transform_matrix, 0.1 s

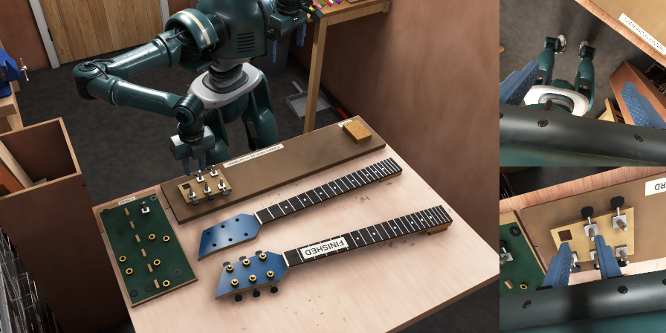R 310 -441 1053, -1 -1 -100, 32 95 -1, 32. L 284 -52 1245, 0 0 -100, 0 -100 0, 110. Base. Camera 1083 -1002 2036, -49 49 -72, 71 71 0
right matrix: -0.948 0.319 -0.006 0.310 0.319 0.948 -0.005 -0.441 0.004 -0.007 -1.000 1.053; gripper: 0.032
left matrix: 1.000 0.002 0.000 0.284 0.002 -1.000 -0.001 -0.052 0.000 0.001 -1.000 1.245; gripper: 0.110
base: 0.000 0.000 0.000

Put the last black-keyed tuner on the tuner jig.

right matrix: -0.940 0.340 -0.006 0.303 0.340 0.940 -0.005 -0.476 0.004 -0.007 -1.000 1.057
